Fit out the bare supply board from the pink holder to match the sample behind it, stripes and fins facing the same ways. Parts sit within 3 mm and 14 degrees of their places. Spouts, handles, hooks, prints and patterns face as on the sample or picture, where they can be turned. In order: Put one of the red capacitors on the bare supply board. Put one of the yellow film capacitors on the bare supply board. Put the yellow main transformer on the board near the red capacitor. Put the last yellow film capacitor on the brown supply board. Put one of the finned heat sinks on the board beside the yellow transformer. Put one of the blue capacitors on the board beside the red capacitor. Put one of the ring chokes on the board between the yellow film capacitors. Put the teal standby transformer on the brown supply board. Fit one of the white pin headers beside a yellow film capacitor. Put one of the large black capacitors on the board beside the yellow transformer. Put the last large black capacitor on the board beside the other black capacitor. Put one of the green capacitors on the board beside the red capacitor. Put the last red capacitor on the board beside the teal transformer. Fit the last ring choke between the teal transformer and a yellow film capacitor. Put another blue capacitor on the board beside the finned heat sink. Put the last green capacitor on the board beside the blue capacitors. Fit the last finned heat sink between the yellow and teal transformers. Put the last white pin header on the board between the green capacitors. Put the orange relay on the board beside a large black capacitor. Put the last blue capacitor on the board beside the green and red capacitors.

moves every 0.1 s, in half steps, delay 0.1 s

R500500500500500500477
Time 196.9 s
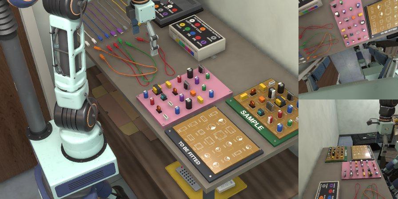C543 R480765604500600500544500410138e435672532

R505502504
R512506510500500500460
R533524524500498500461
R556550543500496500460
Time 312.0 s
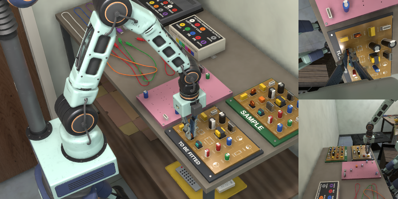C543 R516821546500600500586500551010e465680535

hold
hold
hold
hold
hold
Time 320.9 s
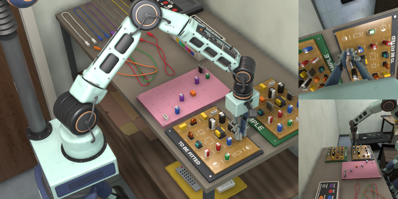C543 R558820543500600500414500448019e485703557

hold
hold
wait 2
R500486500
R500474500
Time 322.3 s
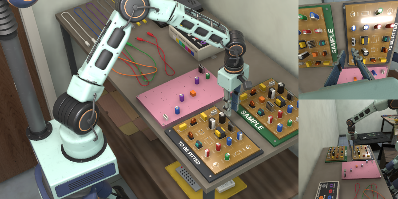C543 R552810567501600500429500430025e476699562

R467502632501464502500e474518545
R468502634501464502500
R467500632502464499500
R465500633502464499500
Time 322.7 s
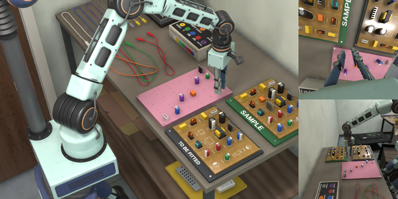C543 R545810596500600499450499413025e470702572

R470502624502466499500
R473504613501470502500
R481510580501480502500
R489516544502488499500
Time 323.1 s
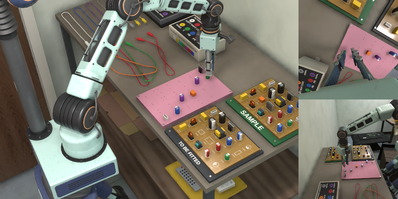C543 R539811622500600499472499404025e468709580

R496520518502494499500
R499516507
R501512502
R502506499
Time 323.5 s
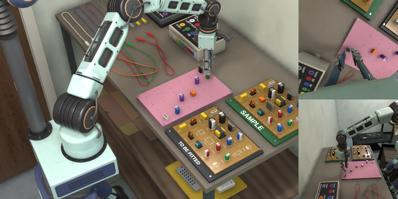C543 R538815626500600499476499403025e468713583

R501502497
hold
hold
R500516500
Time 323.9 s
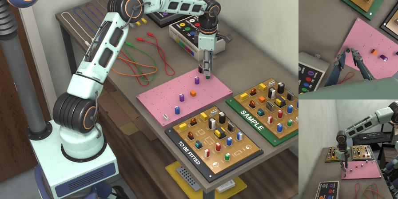C543 R538815626500600500476500403025e469713583

R500532500
R500534500
R502522499
R500510500
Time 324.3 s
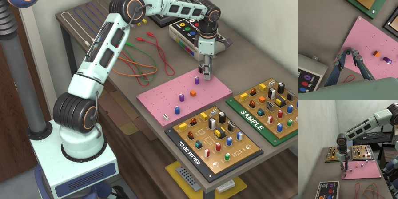C543 R538821626500600500476500403025e470715584

R500504500
hold
R500500500500500500485
R500500500
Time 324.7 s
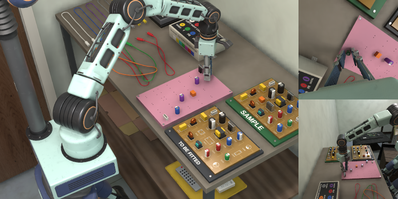C543 R538822626500600500476500403025e470716584

hold
hold
hold
R500500500500500500494
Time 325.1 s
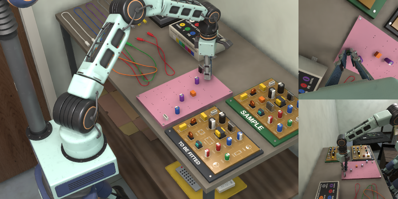C543 R538822626500600500476500403015e470716584

R500500500500500500504
hold
hold
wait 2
R500486500
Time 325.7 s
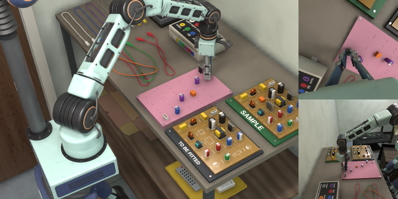C543 R538822626500600500476500403015e470716584

R501472497500498500500
R504456482500492500500
R510450463500482500500
R520456431501466502500e503456462
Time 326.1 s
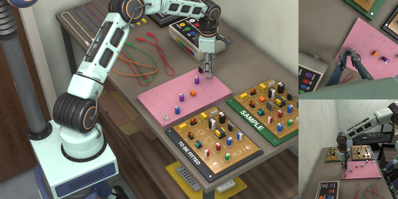C543 R539816625501600500478500402015e469713582

R530474401501452502500
R538488377500442500500
R538496368500438500500
R537500366498436501500
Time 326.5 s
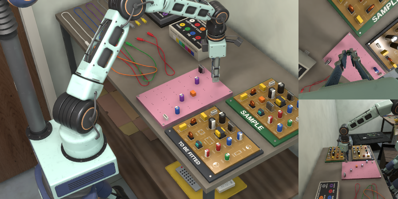C543 R544810605500600501510500401015e472703572

R538500368498436501500
R539500367500434500500
R539498367500434500500
R538500365499434498500
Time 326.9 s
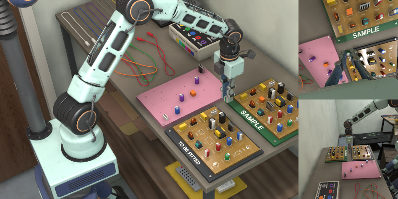C543 R552810576500600501555501416015e479696556

R539500367499436498500e528494436
R537500371500438500500
R536500378500440500500
R526506407499454498500
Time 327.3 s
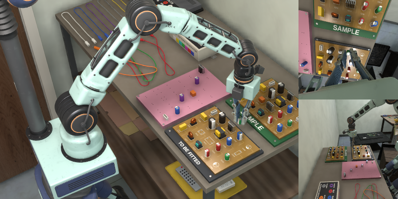C543 R560810547500600501587500451015e486695541

R517514437499468498500
R509522469497482499500
R503530489
R502530499
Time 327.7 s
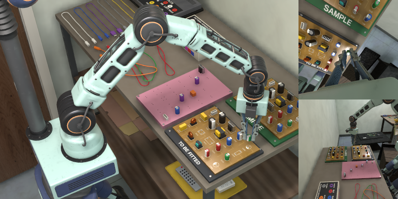C543 R564813532500600500597500475015e490696533

R500524500
R500514500
R501506502
R499502503
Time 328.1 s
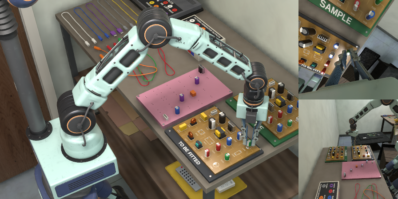C543 R565818532500600500597500475015e492698533

hold
R500500500
hold
hold
R500502500
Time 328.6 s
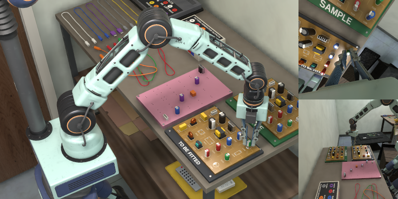C543 R565818532500600500597500475015e492699533

R498506501
R498510501
R500512500
R500510500
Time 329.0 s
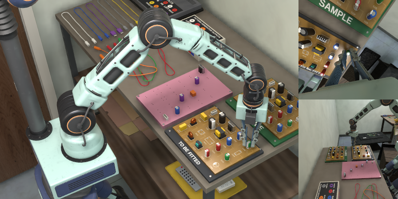C543 R564820532500600500597500475015e493699533

R500508500
hold
R500502500
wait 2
R500502500500500500510
R500500500500500500508
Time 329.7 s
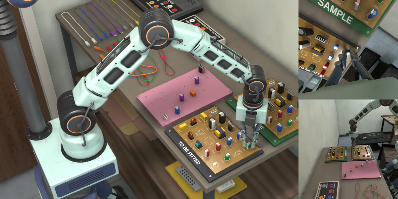C543 R564821532500600500597500475015e493700533

hold
hold
hold
hold
hold
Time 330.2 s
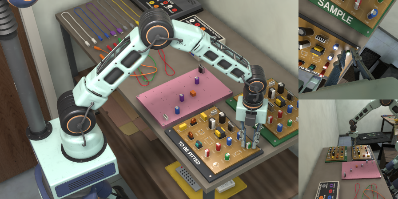C543 R564821532500600500597500475023e493700533

R500488500
R500474500
R499464503
R496460513500496500500
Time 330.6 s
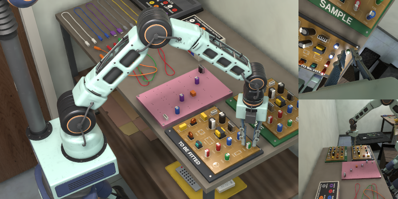C543 R564817532500600500597499475023e492698533

R487470540500490500500
R480482569500486500500
R468494600500480500500
R463498620500474500500e477496550
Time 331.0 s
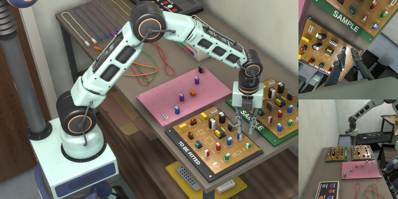C543 R561812543501600500599499483023e488695535

R458500632500470500500
R455502636501470502500
R456500633500472500500
R459500629500472500500
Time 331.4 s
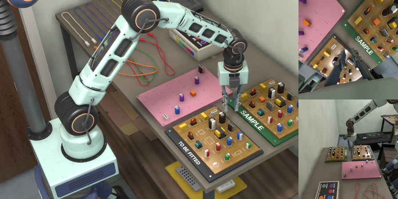C543 R552812571500600500600500505023e483694546

R457498635500470500500
R460500631501472502500
R459500634501472502500
R460500631502472499500
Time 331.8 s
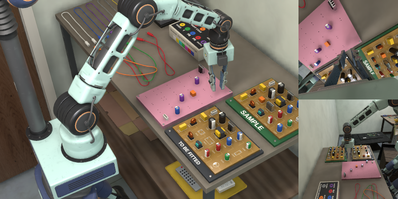C543 R544812600500600499597500526023e480698557

R458500632502470499500e487536561
R459500625502472499500
R467502605502478499500
R474502581503484501500
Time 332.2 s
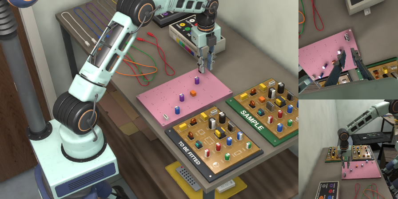C543 R535812628501600500589500546023e478706570

R486504548501490502500
R495508521
R498512505502498499500
R500512500
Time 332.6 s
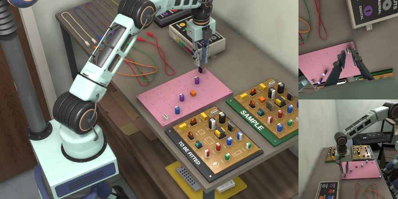C543 R532813637500600499586500551023e478712576

R502508499
R502504499
hold
hold
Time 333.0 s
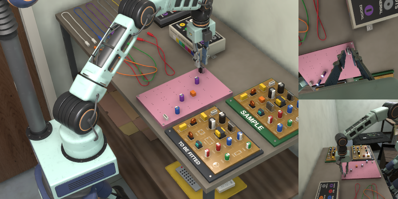C543 R532814637500600500586500552023e478713576

hold
R500518500
R500534500
R500534500
R500522500
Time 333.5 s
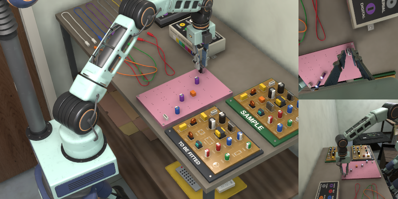C543 R532818637500600500586500552023e478714576

R499510498
hold
hold
R501498502500500500487
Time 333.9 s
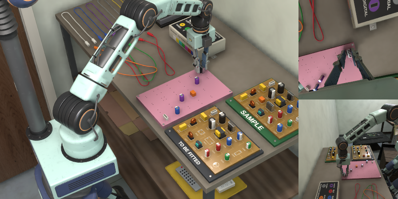C543 R532821636500600500586500552023e479715577

R501500502
hold
hold
hold
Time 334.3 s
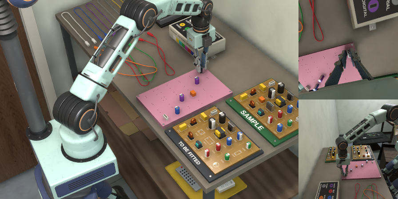C543 R532821637500600500586500552015e479715577

R500502500500500500494
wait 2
R500486500
R501470497500502500500
R500450487500514500500
R500442469500528500500
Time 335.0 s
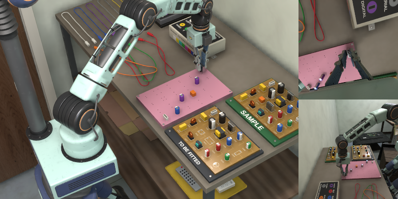C543 R532818637500600500586499551015e478714576

R499448442498554501500
R500464417498578501500
R500484401498594501500
R499494394499600503500
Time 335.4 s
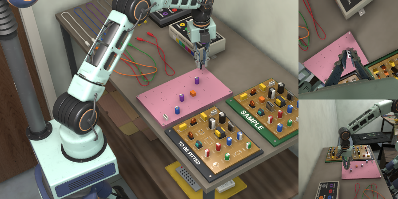C543 R532808625501600500599499515015e474702569

R500500392499602503500e469458471
R500500387498606501500
R499500390498606501500
R500500392498604501500
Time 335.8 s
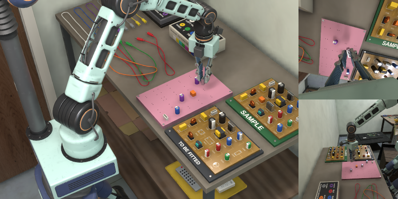C543 R532807601500600501581500442015e467692562

R500500392498602501500
R499500390498604501500
R501500389498604501500
R501500389498604501500
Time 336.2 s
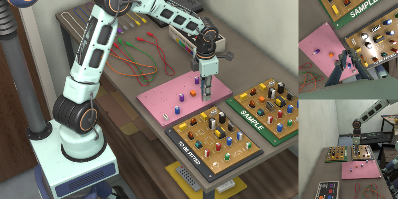C543 R532807577500600501517501401015e463687555

R501500389496604502500e491492491
R500500392498602501500e494496497
R500500405497592499500e500498496
R500502421497576499500e504500495
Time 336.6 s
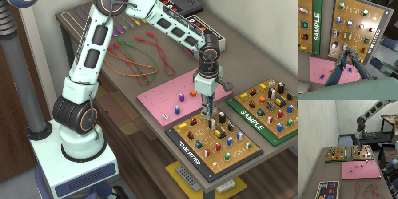C543 R532807554500600501442501418015e462684552

R500510448498550501500
R501522475498524501500
R502530490498510501500
R501534497
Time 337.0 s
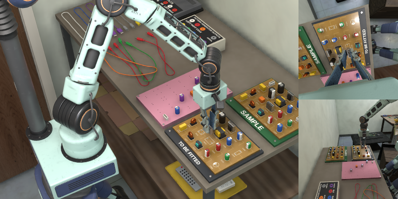C543 R532809542500600500415500448015e463685552

R500532500
R500526500
R498516501
R500508500
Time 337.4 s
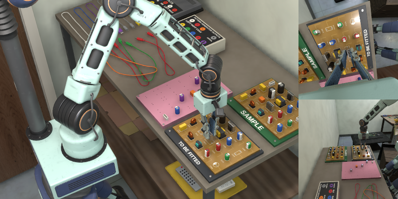C543 R532816541500600500414500449015e467688554

hold
hold
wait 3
R499502503
R499506503
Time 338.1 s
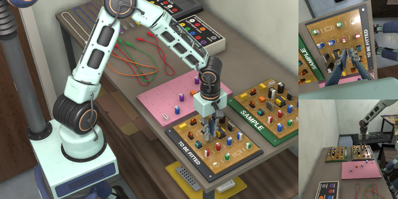C543 R532817541500600500414500449015e468688554

R500510500
R500510500
R500510500
R500510500
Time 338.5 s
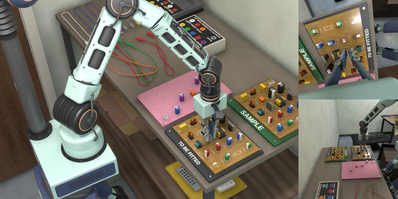C543 R532819541500600500414500449015e469689554

hold
hold
R500502500500500500510
R500500500500500500508
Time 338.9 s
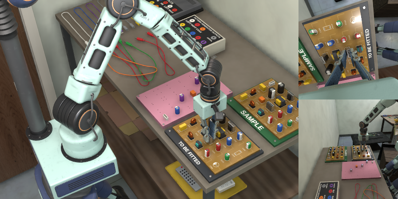C543 R532820541500600500414500449015e469690555

hold
hold
hold
hold
R500488500
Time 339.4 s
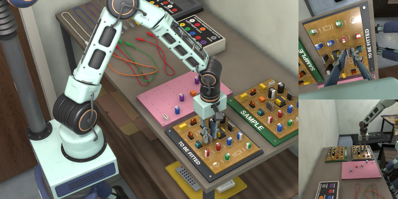C543 R532820541500600500414500449023e469689555

R500478500
R496468502
R490468507500500500496
R473476523
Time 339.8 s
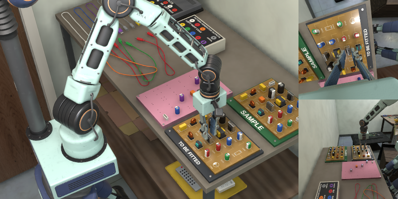C543 R531815542500600500414500449023e467688554

R454490537
R432496556
R416498568
R409500576
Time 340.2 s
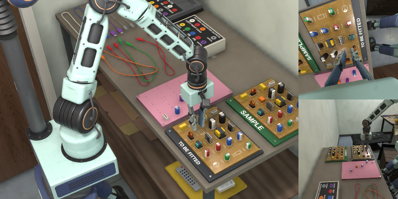C543 R520812551500600500414500449019e457683553

R409500576
R415502571500500500500e440488502
R422506563
R444514545
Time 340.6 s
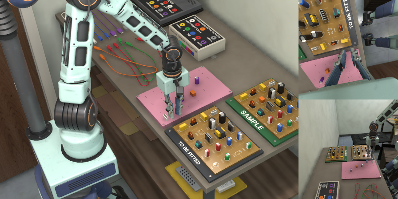C543 R501813567501600500414501449019e443679553

R466520526
R486524512
R496520505
R500512500
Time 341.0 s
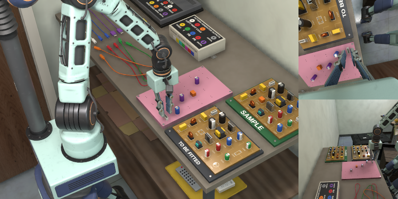C543 R494817572501600500414500449019e440680555

R500506500
hold
hold
hold
R500512500
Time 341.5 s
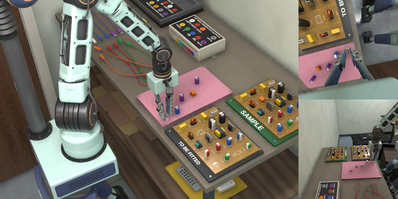C543 R494818572500600500414500449019e441681557

R500522500
R501522502
R501516502
hold
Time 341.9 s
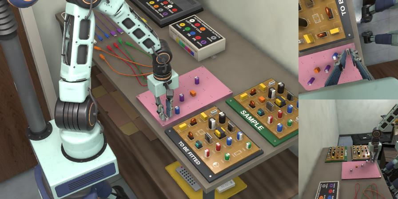C543 R495822572500600500414500449019e443682559

hold
hold
R500500500500500500488
R500502500
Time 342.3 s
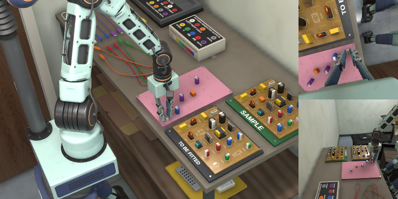C543 R495823573500600500414500449019e443683560

hold
hold
hold
R500500500500500500497
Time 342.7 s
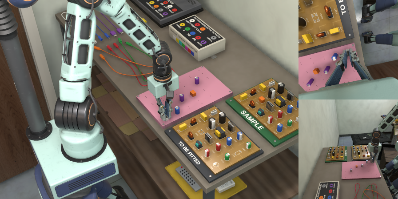C543 R495823573500600500414500449009e443683560

R500500500500500500497
R500500500500500500497
R500500500500500500497
R500500500500500500497
R500500500500500500497
R500492500500500500497
R500480500500500500497
R506464495500494500497
